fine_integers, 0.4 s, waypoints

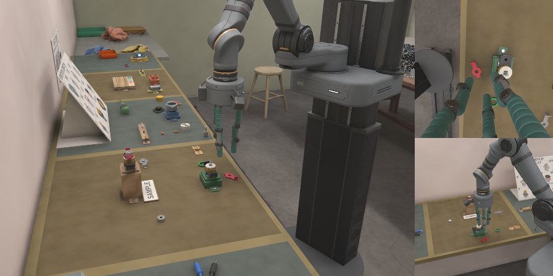R 552 30 96, 1 0 -100, 92 39 1, 39. Base. Camera 1226 772 562, -58 -71 -40, -77 64 0
55194,2996,9594,17280,26187,84,3875,0,0,0

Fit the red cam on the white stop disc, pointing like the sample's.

53212,3108,4416,16115,26963,29,3876,-27,-37,-3
